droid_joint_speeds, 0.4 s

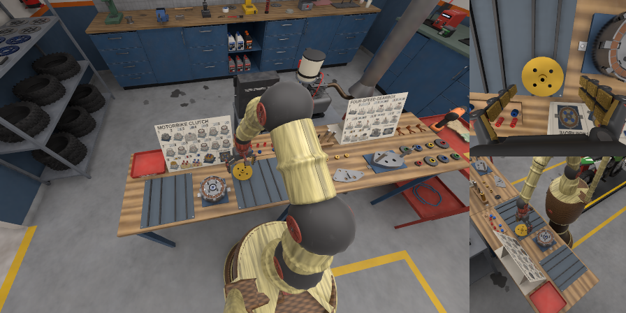R joints -4 15 40 97 1 29 -3, 532 42 68, 0 1 -100, -11 99 1, 132. Torso joints 321. Base. Camera 48 178 926, 55 -11 -83, -20 -98 0

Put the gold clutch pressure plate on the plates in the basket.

[0.05, 0.12, 0.05, -0.07, 0.00, -0.10, -0.05, 0.00, 0.000, 0.000, 0.000, 0.000]
